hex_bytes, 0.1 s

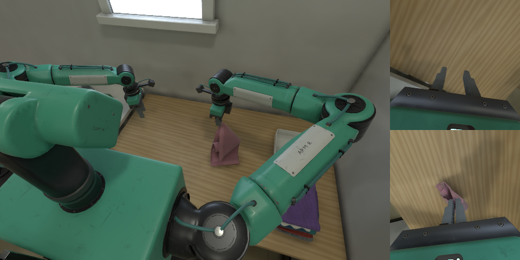R 68 654 581, -1 100 0, 38 0 92, 4. L -293 699 703, 9 99 -4, 6 -5 -100, 38. Base. Camera 871, -4 77 64, 100 5 0

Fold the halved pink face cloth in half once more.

8257DA75C7FE8018CCFFF800800800800800800A6E800800800
